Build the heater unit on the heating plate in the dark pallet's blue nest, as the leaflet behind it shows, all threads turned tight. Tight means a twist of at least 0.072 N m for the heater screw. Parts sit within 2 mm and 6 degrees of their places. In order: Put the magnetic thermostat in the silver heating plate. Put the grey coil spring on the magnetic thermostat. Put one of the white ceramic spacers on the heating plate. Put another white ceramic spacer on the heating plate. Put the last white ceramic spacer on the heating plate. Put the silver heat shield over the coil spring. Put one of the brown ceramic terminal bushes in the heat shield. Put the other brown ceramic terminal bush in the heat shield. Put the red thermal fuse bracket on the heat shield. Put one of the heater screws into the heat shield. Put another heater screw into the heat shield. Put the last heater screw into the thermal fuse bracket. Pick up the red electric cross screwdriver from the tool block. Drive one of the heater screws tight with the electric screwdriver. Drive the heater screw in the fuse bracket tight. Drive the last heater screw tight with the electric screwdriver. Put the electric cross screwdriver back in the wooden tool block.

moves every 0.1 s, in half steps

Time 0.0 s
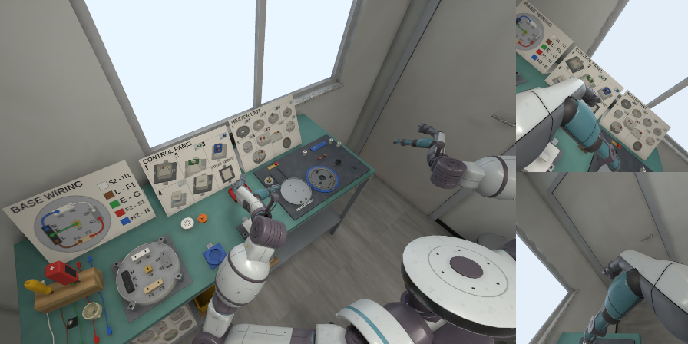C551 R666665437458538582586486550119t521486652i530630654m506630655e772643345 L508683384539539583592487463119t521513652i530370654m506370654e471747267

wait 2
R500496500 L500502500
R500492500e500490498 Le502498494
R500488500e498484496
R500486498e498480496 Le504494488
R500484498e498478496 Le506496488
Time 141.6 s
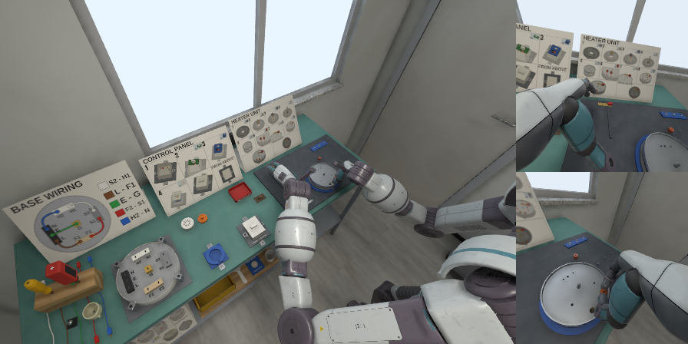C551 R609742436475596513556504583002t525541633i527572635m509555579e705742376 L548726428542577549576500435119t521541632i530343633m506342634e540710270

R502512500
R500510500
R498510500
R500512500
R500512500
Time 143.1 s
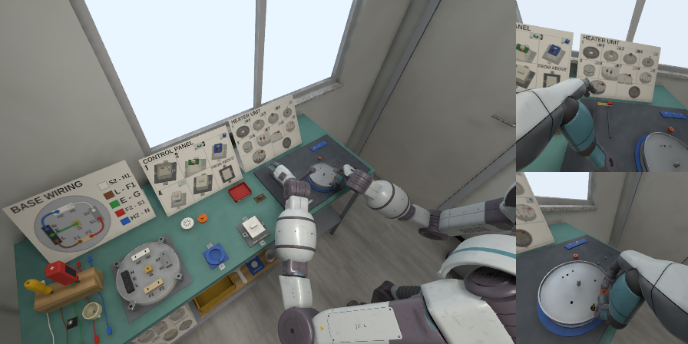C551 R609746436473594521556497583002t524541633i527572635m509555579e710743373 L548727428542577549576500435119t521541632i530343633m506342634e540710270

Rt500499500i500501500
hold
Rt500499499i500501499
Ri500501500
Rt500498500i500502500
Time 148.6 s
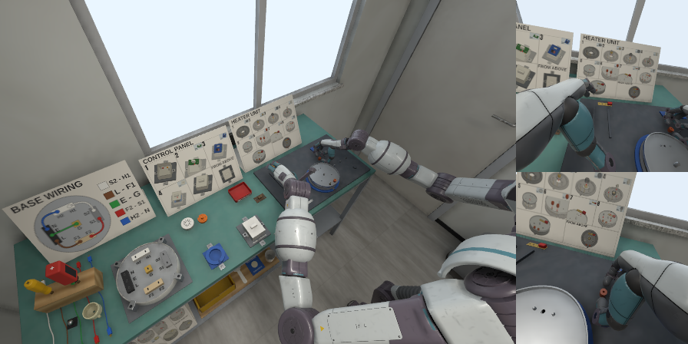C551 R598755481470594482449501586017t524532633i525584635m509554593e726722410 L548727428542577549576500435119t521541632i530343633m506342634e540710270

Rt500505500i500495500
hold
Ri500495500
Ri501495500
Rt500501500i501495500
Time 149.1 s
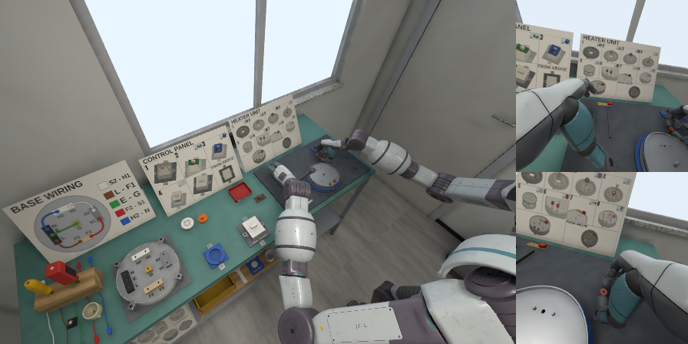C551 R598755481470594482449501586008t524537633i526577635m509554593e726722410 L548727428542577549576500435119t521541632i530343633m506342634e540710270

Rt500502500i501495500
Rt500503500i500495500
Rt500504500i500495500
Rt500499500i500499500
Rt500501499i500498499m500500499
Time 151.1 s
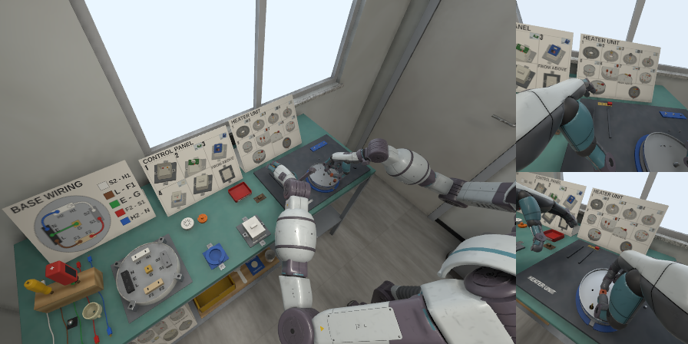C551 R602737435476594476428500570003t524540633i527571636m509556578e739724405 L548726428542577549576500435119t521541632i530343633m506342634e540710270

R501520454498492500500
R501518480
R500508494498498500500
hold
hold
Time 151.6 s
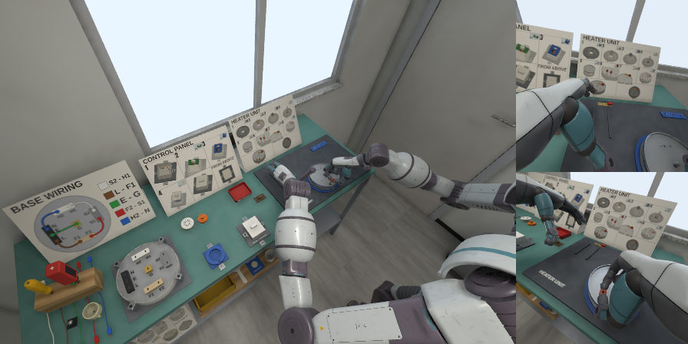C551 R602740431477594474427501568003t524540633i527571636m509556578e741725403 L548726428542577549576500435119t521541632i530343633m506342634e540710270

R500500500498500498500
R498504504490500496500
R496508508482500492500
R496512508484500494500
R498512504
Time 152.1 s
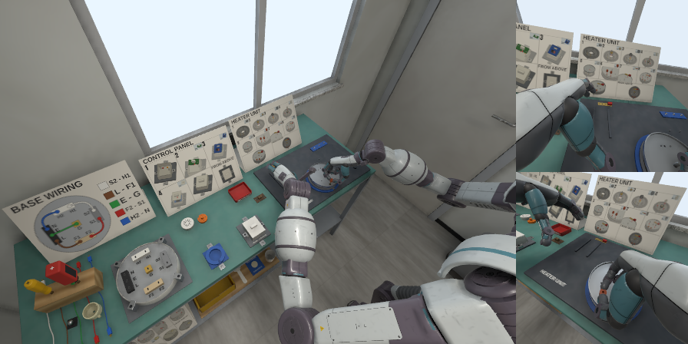C551 R602741432481592465427510568003t524540633i527571636m509556578e738725405 L548727428542577549576500435119t521541632i530343633m506342634e540710270

R500512500
R502508498
R500510498
R500512500
R500512500
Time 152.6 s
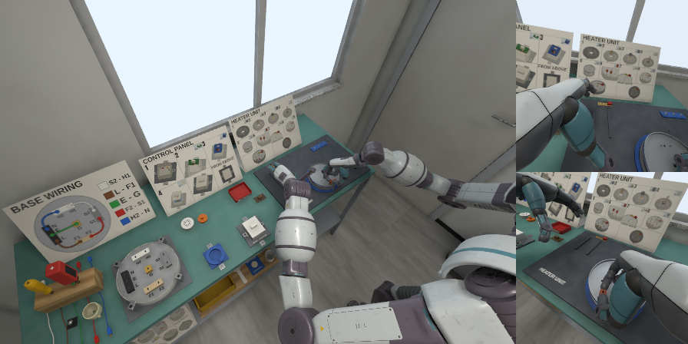C551 R602744432480592465427510568003t524540633i527571636m509556578e738725404 L548726428542577549576500435119t521541632i530343633m506342634e540710270

R500512500
R500512500
R500510500502500500500
R500506500510500502500
R500500500516500506500
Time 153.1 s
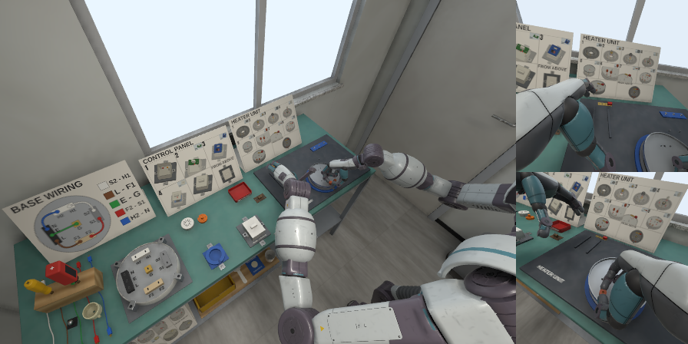C551 R602746432480593469427507568003t524540633i527571635m509556578e739726403 L548726428542577549576500435119t521541632i530343633m506342634e540710270

R500500498512500504500
R500500500506500502500
hold
hold
R500500500
Rt500504499
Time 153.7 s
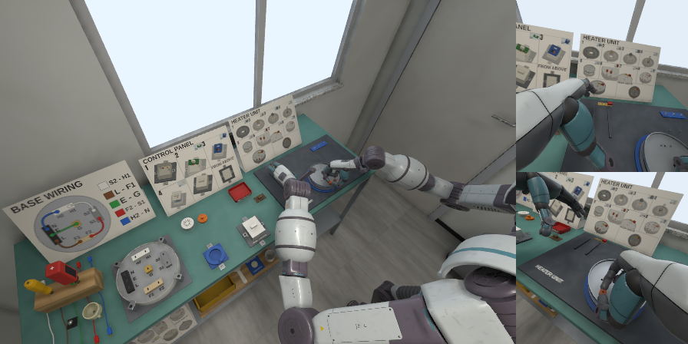C551 R602746432478594473427503568003t524540633i527571636m509556578e741726401 L548727428542577549576500435119t521541632i530343633m506342634e540710270

Rt500502500i500498499
Rt501500500i500499500
Rt500499500i500501500
hold
Rt500499500i500501500
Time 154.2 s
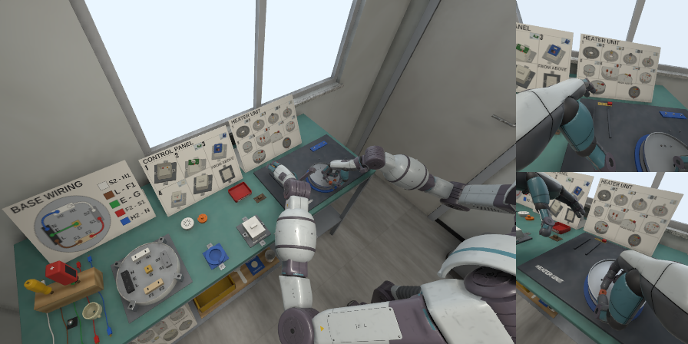C551 R602746432478594473427503568005t524539633i527572636m509556578e741726401 L548727428542577549576500435119t521541632i530343633m506342634e540710270

Rt500498500i500501500
Rt500497500i500503499
Rt500497500i500502499
Rt500497500
hold
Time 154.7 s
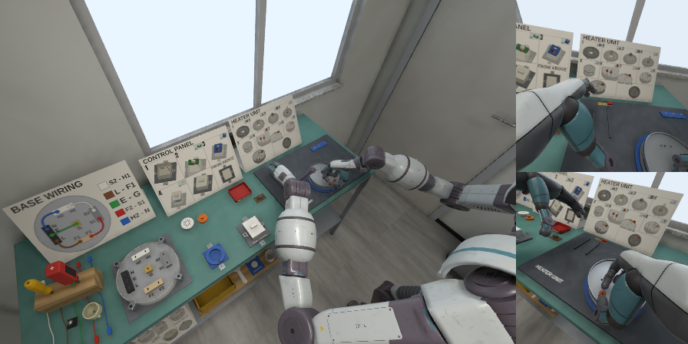C551 R602746432478594473427503568009t524535632i527575635m509556578e741726401 L548727428542577549576500435119t521541632i530343633m506342634e540710270

hold
hold
R500476500t500494501i499507500m500499506
R496450504t500492501i499508500m500498509
R475432519500502502500t500495501i499507500m500498509
R453438535498504502500t500501500m500500508
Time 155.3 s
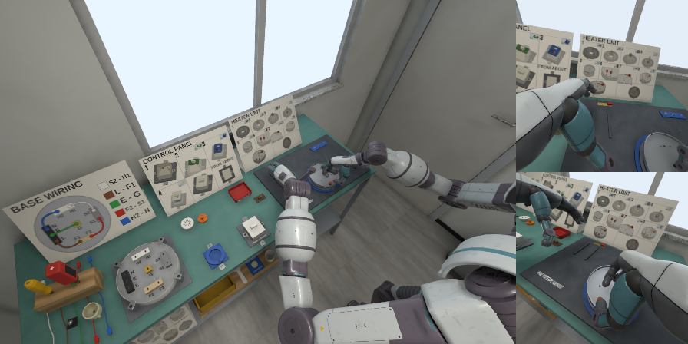C551 R600738434477594473427502569019t524529633i526582635m509553587e738725405 L548726428542577549576500435119t521541632i530343633m506342634e540710270

R433460552496506504500t500504500
R420486562496508504500t500504500m500501504
R414500566496508506500
R414500568498508506500
R414500568498510506500
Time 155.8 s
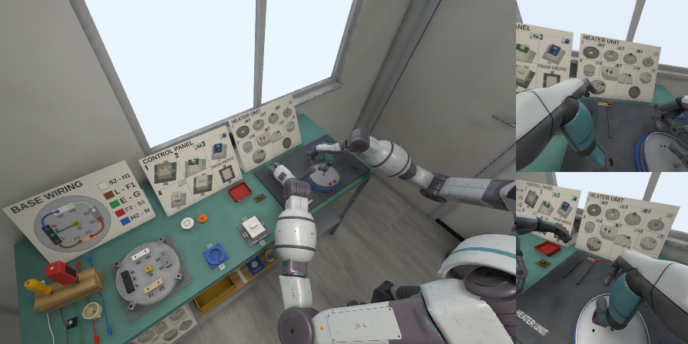C551 R580733449472591470431503572016t524533633i526583635m509554593e716722411 L548727428542577549576500435119t521541632i530343633m506342634e540710270

R414502568498510506500
R414504566498510506500
R414502568500510506500
R414508566500510506500e420472512
R418518564500510508500e424472508
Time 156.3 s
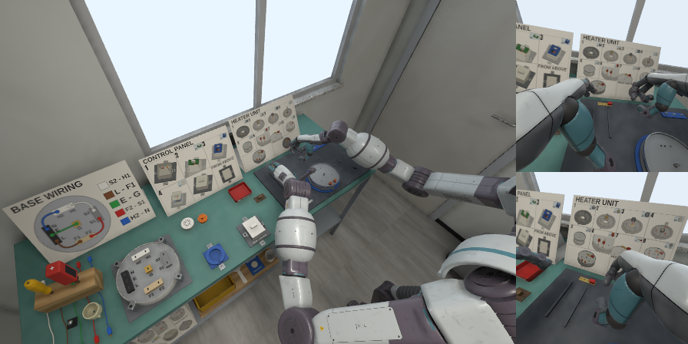C551 R558733465466589469437503577015t524533633i526584635m509554593e693716415 L548726428542577549576500435119t521541632i530343633m506342634e540710270

R431538556500510508500
R447552547500510506500
R463556531500508506500
R477546519502506504500
R492530510502506502500
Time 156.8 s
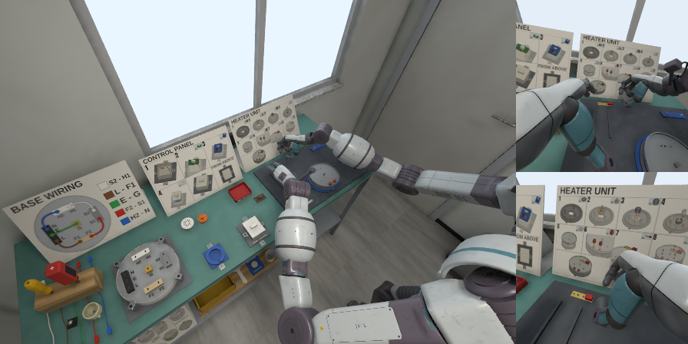C551 R544744476461587470441502581015t524533633i526584635m509554593e680713414 L548727428542577549576500435119t521541632i530343633m506342634e540710270

R498512504
hold
hold
hold
R500502500
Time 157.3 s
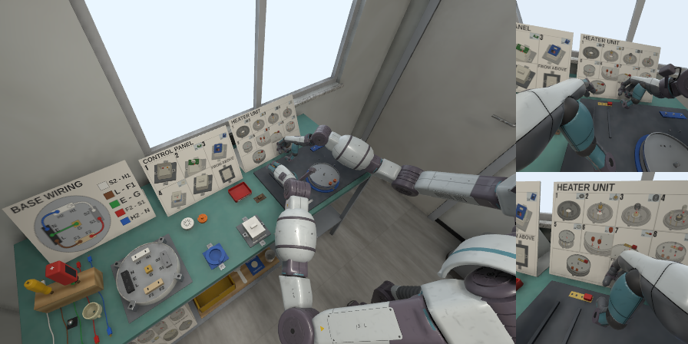C551 R544745476460587471443501582015t524533633i526584635m509554593e680713413 L548727428542577549576500435119t521541632i530343633m506342634e540710270

R500502500
hold
R500502500
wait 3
R488514492
R476528483500498502500
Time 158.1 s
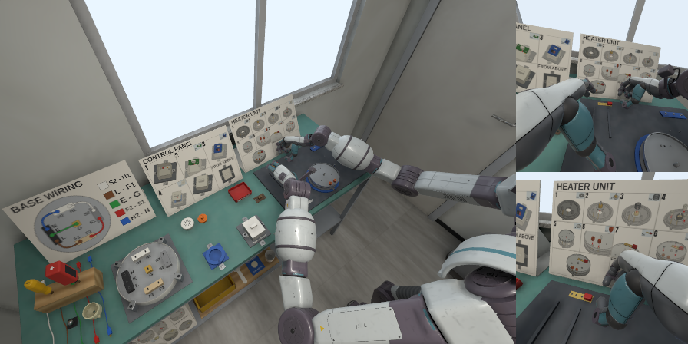C551 R543747476460587471443501582015t524533633i526584635m509554593e679713412 L548726428542577549576500435119t521541632i530343633m506342634e540710270

R469536479
R470532481
R474528483
R480526485
R488516490
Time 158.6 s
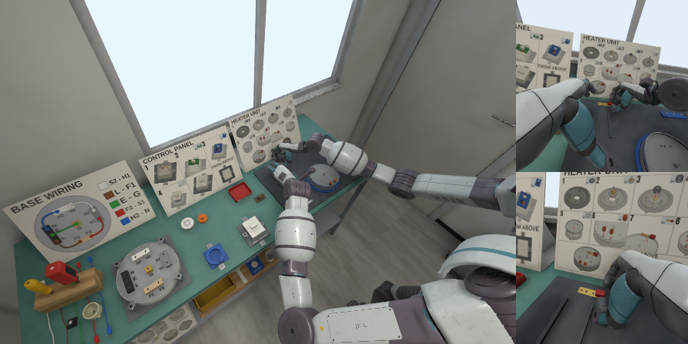C551 R536755471460587470442501581015t524533633i526584635m509554593e674714409 L548727428542577549576500435119t521541632i530343633m506342634e540710270

hold
hold
hold
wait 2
R500498502
hold
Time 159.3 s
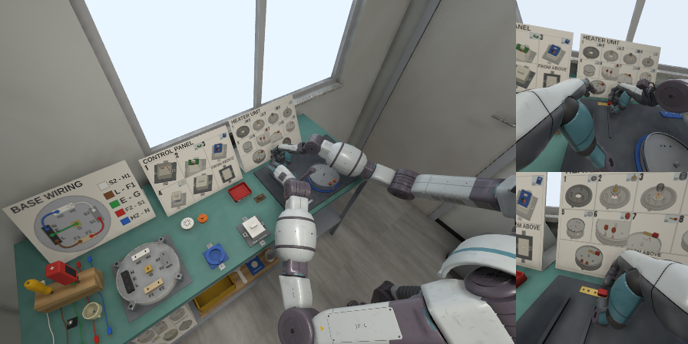C551 R536755471459587471442500581015t524533633i526584635m509554593e674715408 L548727428542577549576500435119t521541632i530343633m506342634e540710270

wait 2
Ri500498500
Rt500503500i500495500
Rt500503500
Rt500504500i501495500
Ri501495500
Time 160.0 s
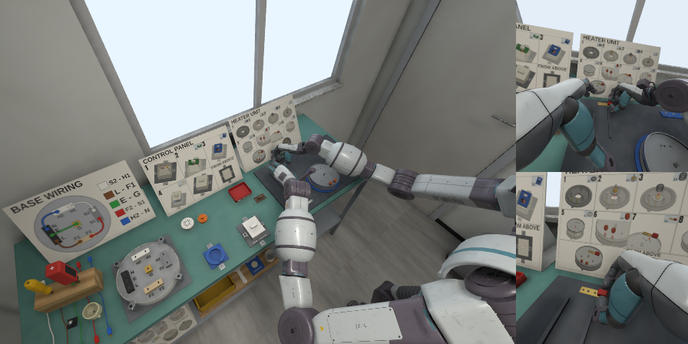C551 R536755471459587471442500581010t525536633i526578635m509554593e674714408 L548727428542577549576500435119t521541632i530343633m506342634e540710270

Rt500502500i501495500
Rt499502500i500495500
Rt499503500i500495500
Rt500504500i501495500
Rt500501500i500499500
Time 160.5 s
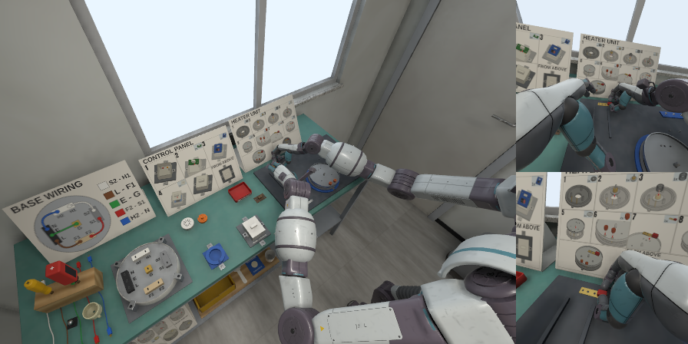C551 R536755471459587471442500581003t524540634i527571636m509554593e674714408 L548726428542577549576500435119t521541632i530343633m506342634e540710270

Rt500502499i500498499m500500499
Rt501504497i501496497m500500496
R500498500t501506496i501494496
R500476500t501506497m500500496
R504448500t501507498i501493497m500500496
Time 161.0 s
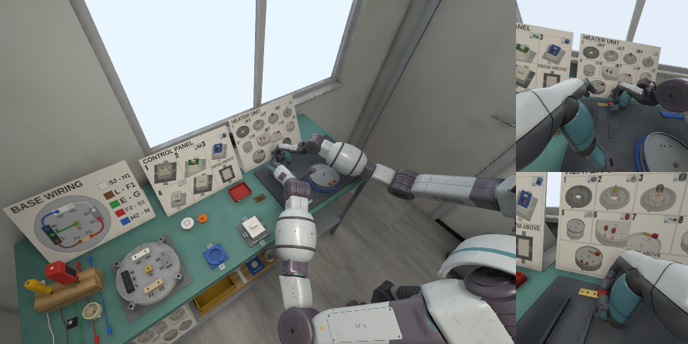C551 R536755471459587471442500581001t524541632i527570635m509554589e674714409 L548727428542577549576500435119t521541632i530343633m506342634e540710270

R520424497m500500496
R542422493m500500496e545498523
R570446488m500500496e577508526
R594474484e600520517
R609498481t501506498m500500496
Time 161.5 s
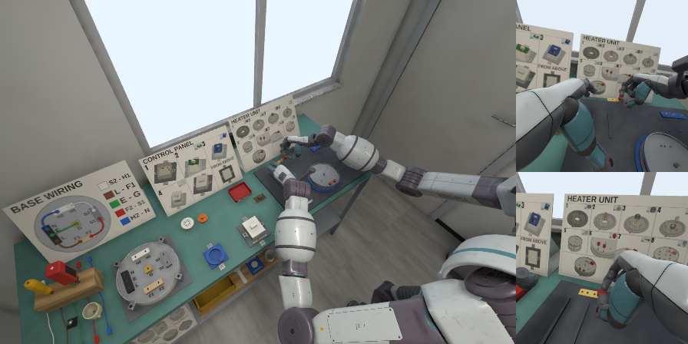C551 R549739469459587472443499582001t524541633i527570635m509554582e688716413 L548727428542577549576500435119t521541632i530343633m506342634e540710270

R611500481498500500500
R609500481
R609504479m500501499
R609504481
R609502481
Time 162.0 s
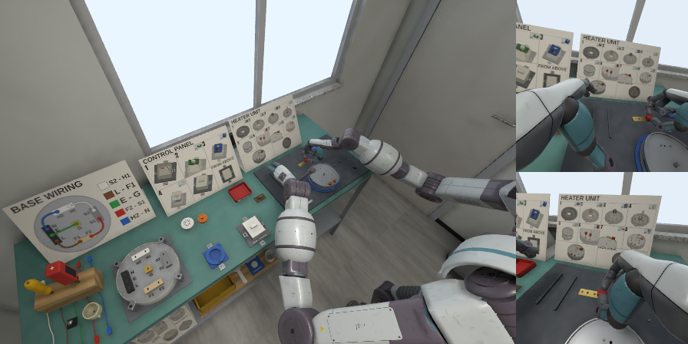C551 R577739464459587472443499582001t524541633i527570635m509555579e716723410 L548726428542576549576500435119t521541632i530343633m506342634e540710270

R608504483
R600508483
R570520488
R538530493
R514524498
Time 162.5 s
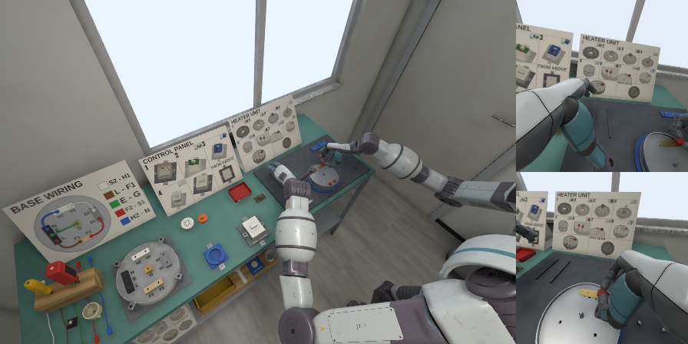C551 R598742461459587472443499582001t524541633i527570635m509555579e736724406 L548726428542577549576500435119t521541632i530343633m506342634e540710270

R504512500498500498500
hold
hold
R500500500500502500500
R500502500502508504500
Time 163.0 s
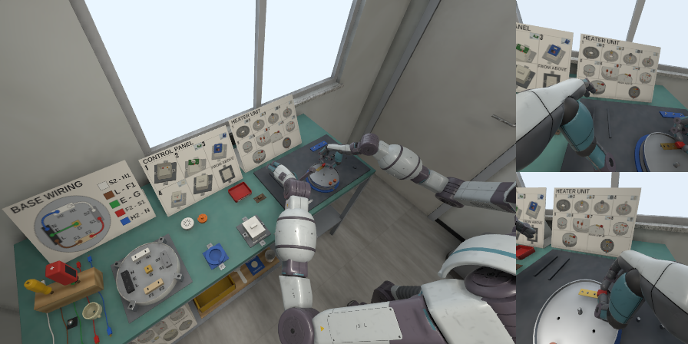C551 R598744461459587471443501582001t524541633i527570635m509555579e736724405 L548726428542577549576500435119t521541632i530343633m506342634e540710270

R500504500504512506500
R500508498502510504500
R500508500
R500510502
R500510502
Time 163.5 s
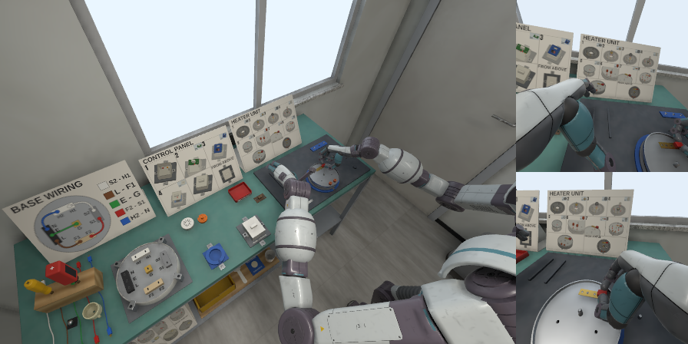C551 R598745461455586475449498586001t524541633i527570635m509555579e737727401 L548726428542577549576500435119t521541632i530343633m506342634e540710270

R500506500
hold
hold
Rt501503499i501496498
Rt499500500i500499500
Rt500499500i500501500
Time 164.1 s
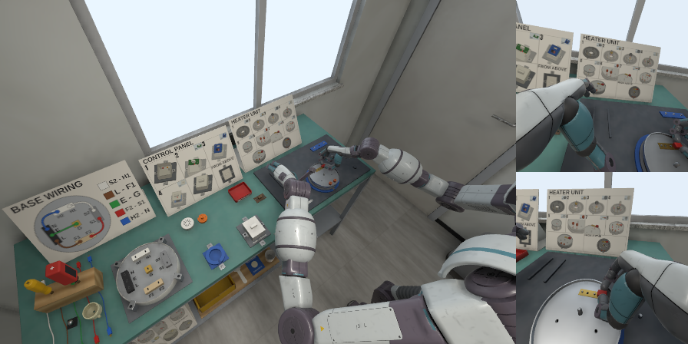C551 R598746461455586475449498586002t523540633i527571636m509555579e737727401 L548727428542577549576500435119t521541632i530343633m506342634e540710270

hold
Rt501499500i500501500
Ri500501500
Rt500498500i500502500
hold
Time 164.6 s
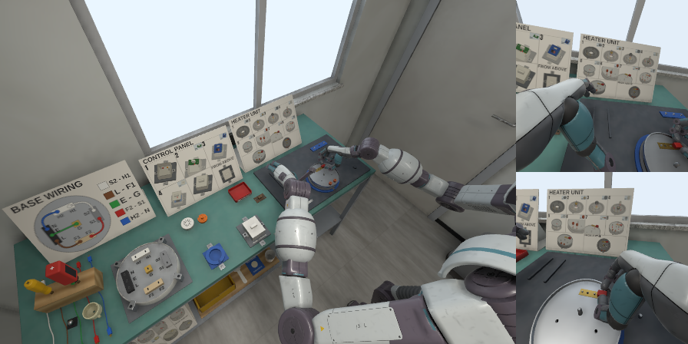C551 R598746461455586475449498586006t524538633i527573636m509555579e737727401 L548727428542577549576500435119t521541632i530343633m506342634e540710270

Rt500499500i500503500m500499503
Rt500501500m500500507
Rt500503500m500500507
Rm500500508
Rm500500507
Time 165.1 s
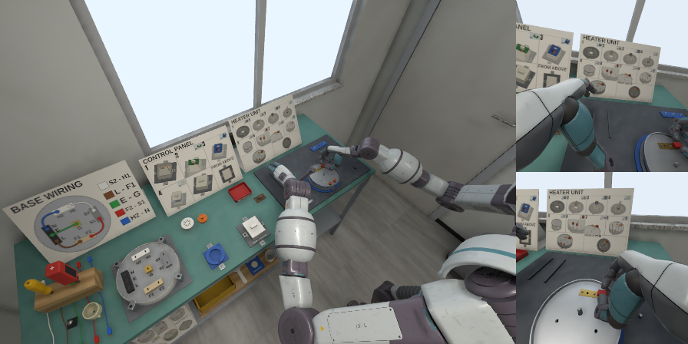C551 R598746461455586475449498586004t524540633i527576636m509555589e737727401 L548727428542577549576500435119t521541632i530343633m506342634e540710270

Rm500499505
hold
R500486500t500499500i499501499
R500458502i499501500
R497438522504500496500
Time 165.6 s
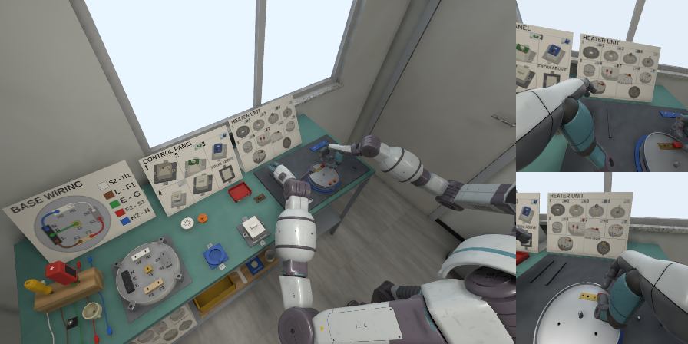C551 R598741461455586476449498586005t524540633i526576635m509554592e736727402 L548726428542577549576500435119t521541632i530343633m506342634e540710270

R493436554508502486500m500500501e468462559
R490454584511506476500e450452573
R487474604515506470500
R485498610515506466500
R485510612517508466500
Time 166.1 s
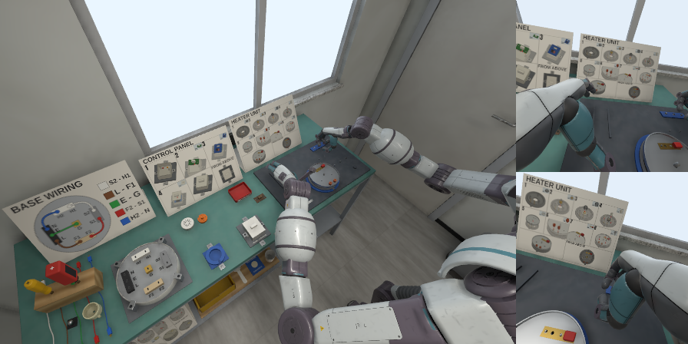C551 R596734485475596487452500588005t524540633i526577636m509554593e724715418 L548727428542577549576500435119t521541632i530343633m506342634e540710270

R487524602517508466500
R490546584517508466500
R490558560515506470500
R493558538513504476500
R495542522508504486500
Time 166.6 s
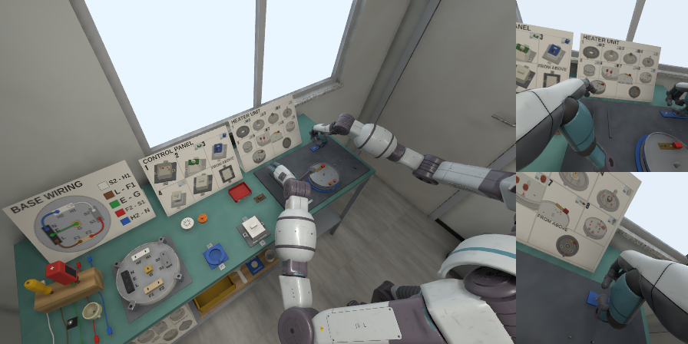C551 R595745503499600498457501590005t524540633i526577636m509554593e708708425 L548727428542577549576500435119t521541632i530343633m506342634e540710270

R498522508504502494500
hold
hold
hold
hold
hold
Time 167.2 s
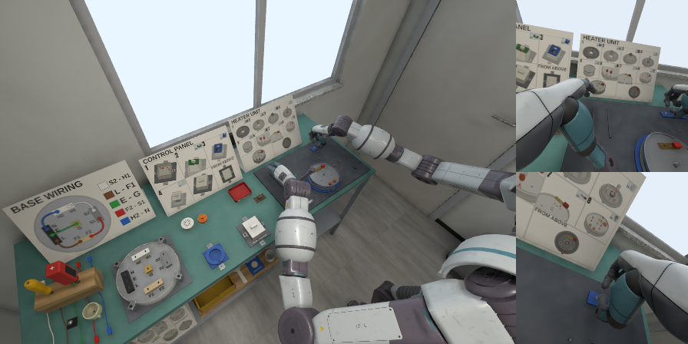C551 R594747503501600499457501590005t524540633i526577636m509554593e706708425 L548727428542577549576500435119t521541632i530343633m506342634e540710270

hold
hold
R500476500 L516502506494510504500
R502448498e506484514 L534502515490522510500
R518422490498504506500e526484515 L551502525486532516500
R541422479494508514500e550496505 L561506530484540518500
